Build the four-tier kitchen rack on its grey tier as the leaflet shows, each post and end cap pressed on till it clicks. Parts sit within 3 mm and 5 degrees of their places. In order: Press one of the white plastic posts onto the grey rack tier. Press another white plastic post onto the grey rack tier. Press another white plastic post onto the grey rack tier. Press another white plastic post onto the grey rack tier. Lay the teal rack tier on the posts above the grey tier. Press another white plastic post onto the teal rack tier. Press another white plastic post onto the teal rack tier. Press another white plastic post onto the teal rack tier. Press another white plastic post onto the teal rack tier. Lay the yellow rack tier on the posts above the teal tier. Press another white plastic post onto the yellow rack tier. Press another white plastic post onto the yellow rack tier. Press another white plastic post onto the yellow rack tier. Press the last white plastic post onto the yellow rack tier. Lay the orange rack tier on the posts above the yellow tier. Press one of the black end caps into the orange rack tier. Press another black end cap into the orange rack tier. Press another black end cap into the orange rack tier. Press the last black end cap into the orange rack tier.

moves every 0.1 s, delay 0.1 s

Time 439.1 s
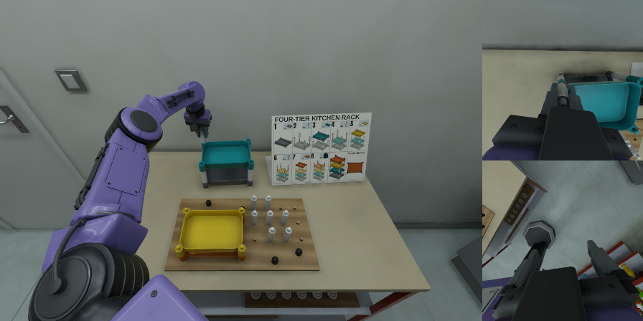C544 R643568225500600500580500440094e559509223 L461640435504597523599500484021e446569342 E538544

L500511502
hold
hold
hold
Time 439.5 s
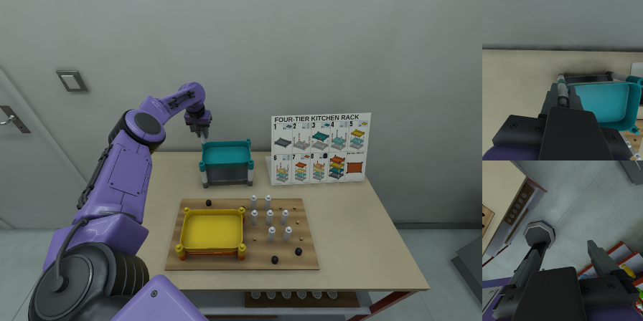C544 R643568225500600500580500440094e559509223 L461640435504597522599500484021e447570342 E538544

L500503501
L500498500
L500497499
L500497499
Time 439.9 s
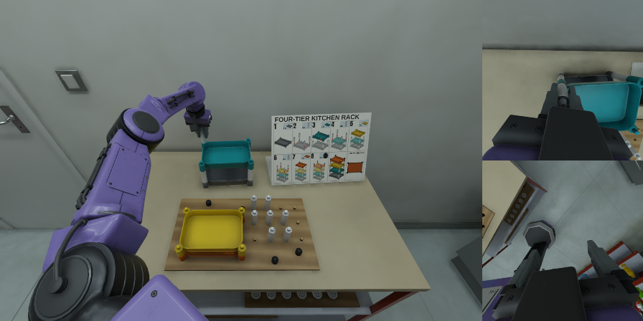C544 R643567224500600500580500440094e559509222 L461639434504597522599500484021e446569341 E538544

hold
hold
hold
hold
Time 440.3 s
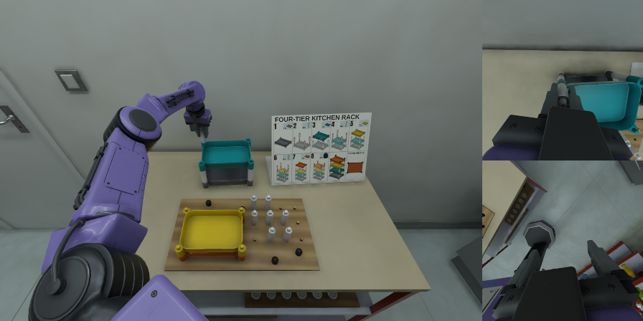C544 R643567225500600500580500440094e559509222 L461639434503597522599500484021e445568341 E538544

hold
L500501500
L500502499
hold
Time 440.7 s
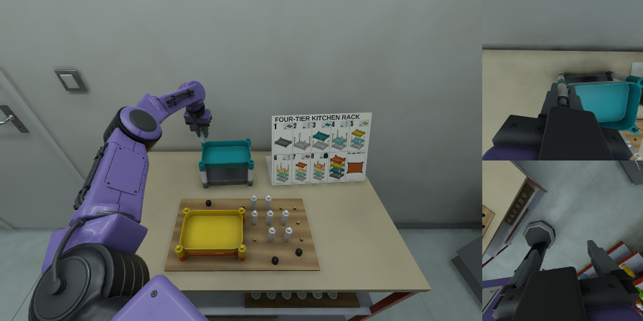C544 R643567224500600500580500440094e559509222 L461640434504597522599500484021e446568341 E538544

L500501499500500500517
L500500500
hold
hold
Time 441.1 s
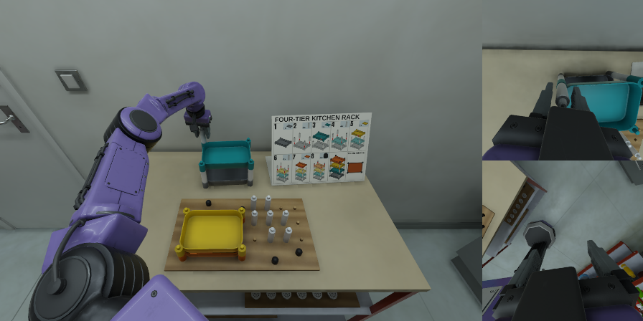C544 R643567224500600500580500440094e559509222 L461640434503597522599500484038e446569341 E538544

L500498500
L500492500
L500482500
L500465499e493486497
L502452497e491480495
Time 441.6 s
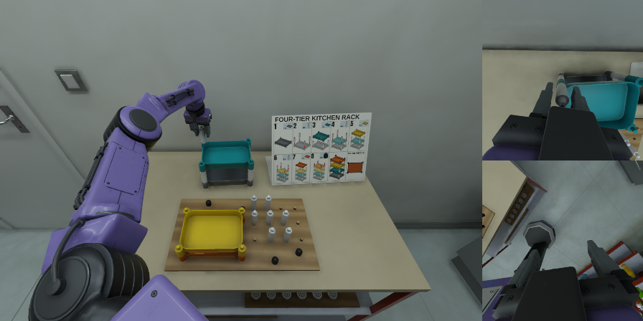C544 R643567224500600500580500440094e559509222 L461635434503597522599500484038e445566340 E538544

L511449486499500500500
L522458473498500500500
L533477459496500500500
L539496451495500501500
